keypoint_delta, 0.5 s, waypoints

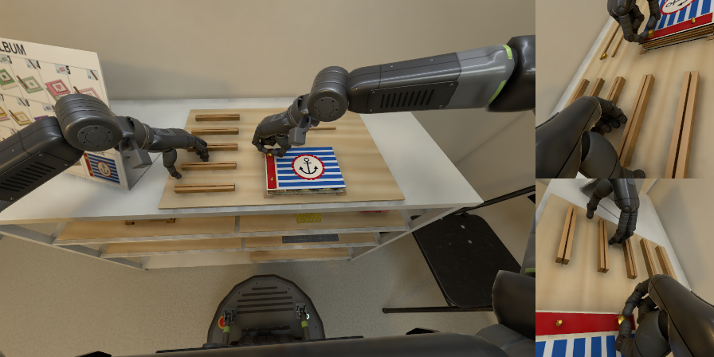R 10 371 339, -1 100 0, -90 -1 45, 0, tips 16 37 104, 19 57 108, 6 45 63, -10 43 56, -22 42 51. L -207 386 309, 0 100 1, -67 1 -74, 69, tips 15 -5 124, 21 -89 125, 5 -89 125, -13 -89 122, -27 -92 108. Base. Head -3 47. Camera 1268, 1 82 57, 100 -1 0

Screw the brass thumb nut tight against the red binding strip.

R501505500506500497497500502t501491502i498509500m500498508r500496507l501498507 L500505500503500503497500496t501499500i500501500m500500500r500501500l500501500 B500500500
